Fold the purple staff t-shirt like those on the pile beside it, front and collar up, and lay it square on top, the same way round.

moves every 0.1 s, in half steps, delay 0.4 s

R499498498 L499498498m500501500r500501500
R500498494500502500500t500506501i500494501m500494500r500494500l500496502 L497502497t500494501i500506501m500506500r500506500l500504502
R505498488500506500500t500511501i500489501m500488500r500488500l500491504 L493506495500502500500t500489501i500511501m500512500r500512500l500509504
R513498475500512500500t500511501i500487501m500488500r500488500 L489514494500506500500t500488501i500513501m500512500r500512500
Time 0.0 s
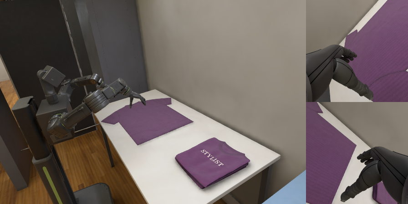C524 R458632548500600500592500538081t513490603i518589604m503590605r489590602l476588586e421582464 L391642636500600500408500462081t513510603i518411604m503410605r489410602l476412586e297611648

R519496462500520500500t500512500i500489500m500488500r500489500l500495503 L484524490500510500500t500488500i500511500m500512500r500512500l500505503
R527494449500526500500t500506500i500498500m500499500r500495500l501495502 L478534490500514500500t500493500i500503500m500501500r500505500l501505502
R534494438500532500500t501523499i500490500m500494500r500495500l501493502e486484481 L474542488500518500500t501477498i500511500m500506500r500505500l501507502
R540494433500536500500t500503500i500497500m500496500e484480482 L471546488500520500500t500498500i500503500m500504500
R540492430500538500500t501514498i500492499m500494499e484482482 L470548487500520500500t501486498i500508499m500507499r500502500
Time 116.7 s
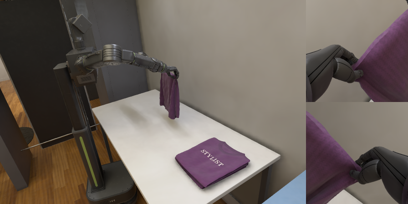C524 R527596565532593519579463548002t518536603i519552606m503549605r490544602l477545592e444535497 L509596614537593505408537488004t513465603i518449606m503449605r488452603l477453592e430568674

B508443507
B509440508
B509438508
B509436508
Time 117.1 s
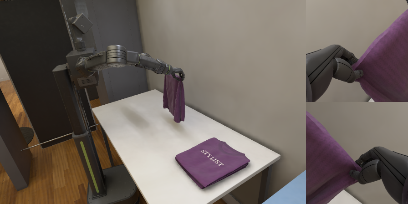C524 R535596550531593520579463549002t518536603i519552606m503549605r490544602l477545592e452535482 L516596600537593505408537487004t513465603i518449606m503449605r488452603l477453592e436568658

B509435508
B510434508
B510433508
B510433508
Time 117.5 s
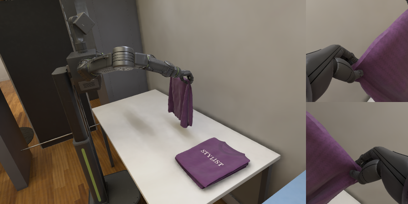C524 R545596531531593521578463551002t518536603i519552606m503549605r490544602l477545592e464535461 L525596580537593506409537485004t513465603i518449606m503449605r488452603l477453592e444568637

B509434509
B509435508
B509437508
B509439507
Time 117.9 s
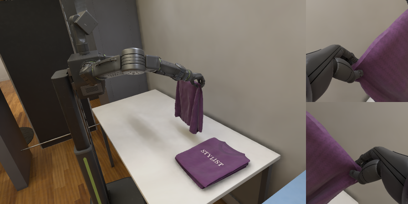C524 R557596510530593521576463553002t518536603i519552606m503549605r490544602l477545592e478535438 L536596559537593507409537483004t513465603i518449606m503449605r488452603l477453592e454568614

B509442508
B508444507
B507448507
B507451506
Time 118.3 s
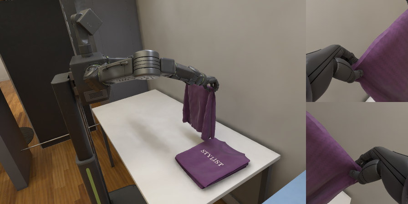C524 R570596490530593522575463555002t518536603i519552606m503549605r490544602l477545592e492535416 L547596538537593508409537480004t513466603i518449606m503449605r488452603l477453592e464568592

B506456505
B506460505
B505465504
B504470504
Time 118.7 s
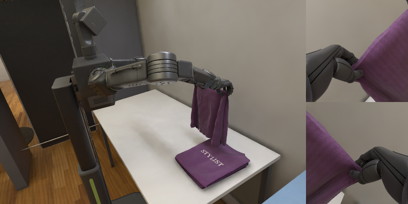C524 R581596473529593523574463556002t518536603i519552606m503549605r490544602l477545592e505535398 L558596520536593509410537479004t513466603i518449606m503449605r488452603l477453592e473568572

B503476503
B503481503
B502487502
B501493501
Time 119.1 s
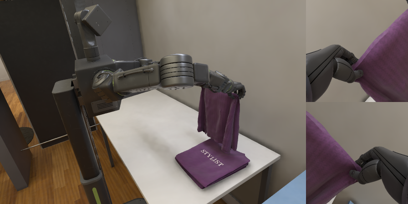C524 R589596460529593523573463557002t518536603i519552606m503549605r490544602l477545592e514535384 L565596507536593509410537477004t513466603i518449606m503449605r488452603l477453592e479568558

hold
hold
hold
hold
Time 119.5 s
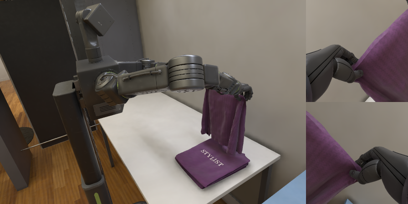C524 R593596454529593523573463558002t518536603i519552606m503549605r490544602l477545592e519535377 L569596501536593510410537476004t513466603i518449606m503449605r488452603l477453592e483568551

hold
hold
hold
hold
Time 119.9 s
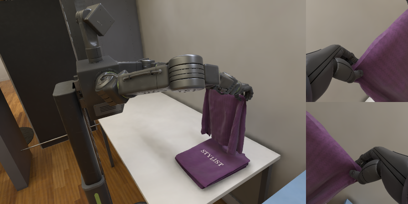C524 R593596455529593523573463558002t518536603i519552606m503549605r490544602l477545592e519535377 L569596501536593509410537476004t513466603i518449606m503449605r488452603l477453592e483568551

hold
hold
R496498501
hold
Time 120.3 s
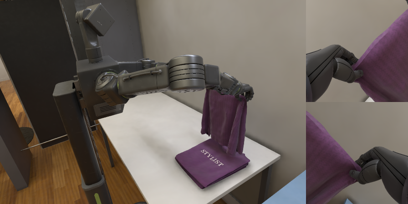C524 R594596454529593523573463558002t518536603i519552606m503549605r490544602l477545592e519535377 L569596501536593510410537477004t513466603i518449606m503449605r488452603l477453592e483568551

hold
hold
hold
hold
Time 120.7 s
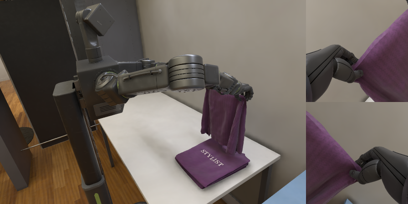C524 R593596454529593523573463558002t518536603i519552606m503549605r490544602l477545592e519535377 L569596501536593509410537476004t513466603i518449606m503449605r488452603l477453592e483568551

hold
hold
hold
hold
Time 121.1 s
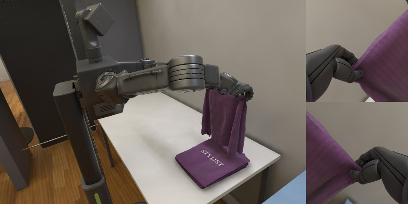C524 R593596454529593523573463558002t518536603i519552606m503549605r490544602l477545592e519535377 L569596501536593509410537476004t513466603i518449606m503449605r488452603l477453592e483568551

hold
hold
hold
hold
hold
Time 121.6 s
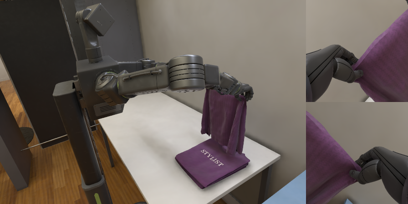C524 R593596454529593523573463558002t518536603i519552606m503549605r490544602l477545592e519535377 L569596501536593509410537476004t513466603i518449606m503449605r488452603l477453592e483568551

hold
R501498504 L501498504
R507498508502500499500 L507498508502502499500
R516498512502500496500e513522512 L516498512500502497500
R526498517503500495500e516530515 L526500517500502494500
R537500521505502493500e521538521 L537500524502500493500
R544502525506502492500e525536531 L545502527502500490500
R549504529506502492500e529542539 L552502532502500490500
R553504530508500491500 L555506532504502489500
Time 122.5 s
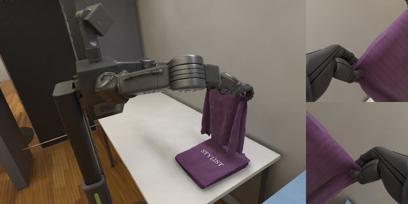C524 R595596455529593524572462558002t518536603i519552606m503549605r490544602l477545592e520536378 L570596502537593510410538477004t513466603i518449606m503449605r488452603l477453592e483568551

R555506532508500491500 L556506533502502487500
R555508532508500491500 L556508533502500487500
R557510532508500491500 L554512535502500487500
R557516532508500488500 L556518533504500486500
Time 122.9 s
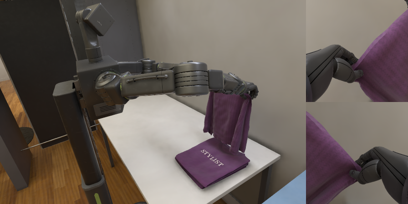C524 R603597459533591526571458556002t518536603i519552606m503549605r490544602l477545592e524543383 L579596506541591510412542478004t513465603i518449606m503449605r488452603l477453592e484568549

R556524533508500488500 L555528532504500486500
R550536530508502488500i498483494 L552536532504500486500
R542542524509502489500 L541542525502500487500
R529546517508502491500 L528546520502500487500e508520461
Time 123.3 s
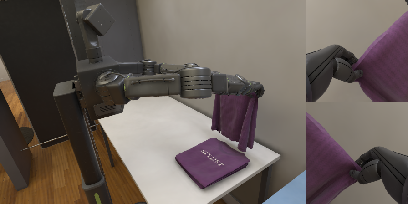C524 R612598464537588530569453555002t518536603i519552606m503549605r490544602l477545592e528547389 L588598511546588511414547479004t513465603i518449606m503449605r488452603l477453592e485569546

R516546510506500492500t498519491m501494498 L515546514502500490500
R505546506505500493500 L505546509502500490500
R501544502503500495500 L500544503
R497540503m500493497l500499500 L497538503500500494500
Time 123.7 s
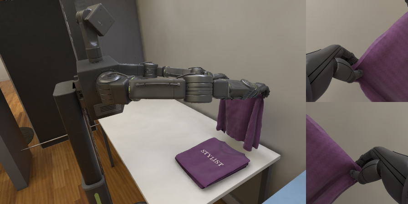C524 R621603469542584533566446552002t518536603i517552606m503549605r490544602l477545592e531556399 L597603516552585513418553480004t513465603i518449606m503449605r488452603l477453592e487572540

R497530503r500499500 L497530503
R496520501 L497518503
R496508501502500499500i500482493 L496508501
L494502502
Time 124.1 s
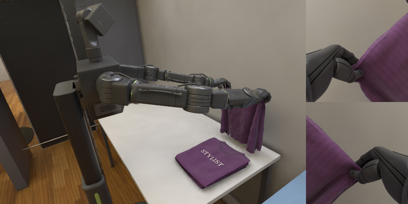C524 R624611471545582536564443551002t518536603i517552606m504549605r490544602l477545592e530566403 L600611517556582514420557481004t513465603i518449606m503449605r488452603l477453592e487576536

Ri499482493
R493498501
hold
hold
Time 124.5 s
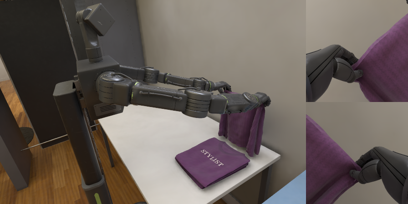C524 R625615471545581536564442550002t518536603i518552606m503548605r490543602l476545592e530570405 L601615517557581514421558481004t513465603i518449606m503449605r488452603l477453592e487578534

hold
hold
hold
R491496502 L491496505
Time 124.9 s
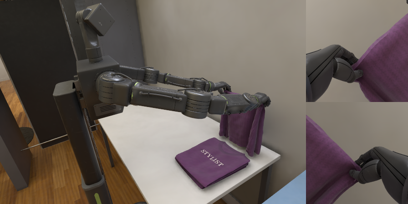C524 R624616471546581537564441550002t519536603i519552606m503548605r490543603l476544592e530571405 L600616517557581514421558481004t513465603i518449606m503449605r488452603l477453592e487578534

R490494504
L491496505
hold
hold
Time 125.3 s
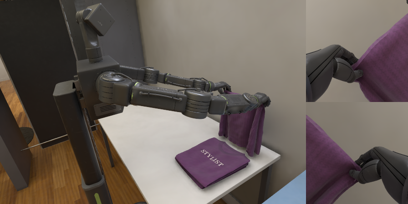C524 R624616471546581537564441550002t519536603i519552606m503548605r490543603l476544592e530571405 L600616517557581514421558481004t513465603i518449606m503449605r488452603l477453592e487578534

hold
hold
hold
hold
